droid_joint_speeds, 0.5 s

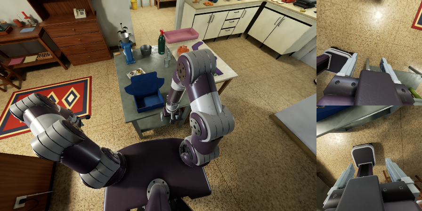R joints -9 16 29 125 0 9 9, 318 -148 170, 0 0 -100, 0 -100 0, 94. L joints 42 42 34 78 -22 22 78, 367 507 94, -2 17 -98, 98 17 1, 69. Torso joints 794. Base. Camera 10 -13 856, 52 -9 -85, -17 -99 0

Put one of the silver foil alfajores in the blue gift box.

[0.00, 0.00, 0.00, 0.00, 0.00, 0.00, -0.01, 0.00, 0.00, 0.00, 0.00, 0.00, 0.00, 0.00, 0.00, 0.27, 0.000, -0.002, 0.095, -0.210]
